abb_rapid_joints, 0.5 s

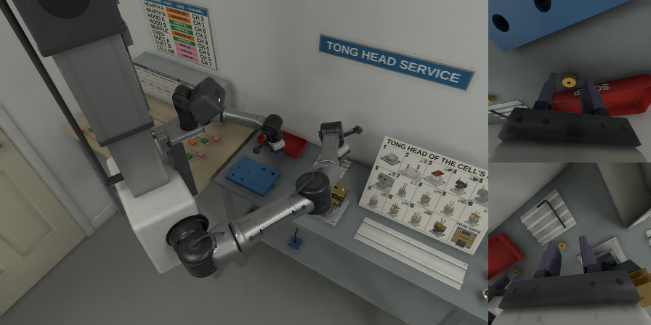R joints 94 6 -105 55 -92 67 48, 713 -26 148, 32 2 -95, 5 -100 0, 34. L joints 68 40 -78 93 -110 85 48, 568 211 41, 9 -1 -100, 7 100 0, 42. Torso joints 330. Base. Camera -13 -735 1215, 27 62 -74, 87 -48 -8
T_ROB_R: MoveAbsJ [94.1,6.2,-104.8,54.8,-92.2,67.3,48.0], vmax, fine, tool0;
T_ROB_R: g_MoveTo 33.5;
T_ROB_L: MoveAbsJ [68.4,39.7,-78.3,93.2,-110.4,84.9,48.1], vmax, fine, tool0;
T_ROB_L: g_MoveTo 41.7;
Set_torso [330.4];
Set_base [0.0,0.0,0.0];

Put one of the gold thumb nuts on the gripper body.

T_ROB_R: MoveAbsJ [88.1,-3.6,-106.0,43.8,-88.3,76.9,84.9], vmax, fine, tool0;
Set_base [-0.1,0.0,0.0];
